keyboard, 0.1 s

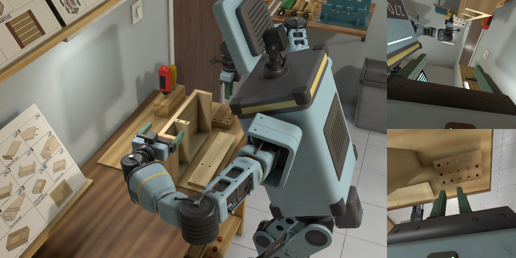R 151 1121 1825, -1 100 0, 39 0 92, 24. L -90 948 1321, 39 0 92, -92 0 39, 105. Base. Camera 1281, 0 58 81, 100 0 0

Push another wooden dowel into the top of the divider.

R> d6 f16 w5
